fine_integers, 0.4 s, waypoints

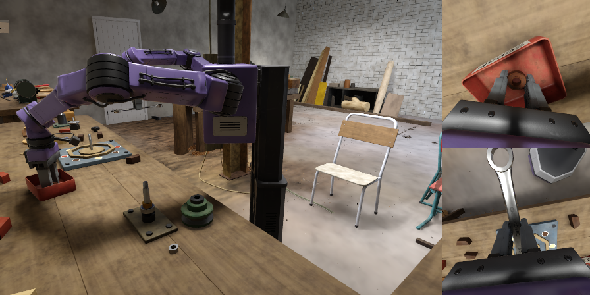R 442 -234 181, 0 0 -100, -57 82 0, 19. L 600 229 18, 0 0 -100, -15 99 0, 33. Base. Camera 92 1004 379, -2 -95 -30, -100 2 -1
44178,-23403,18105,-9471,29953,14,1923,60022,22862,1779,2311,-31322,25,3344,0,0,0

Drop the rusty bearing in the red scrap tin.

44145,-23408,18168,-9469,29946,15,140,59978,22863,1692,2299,-31334,27,4844,-1,0,-6
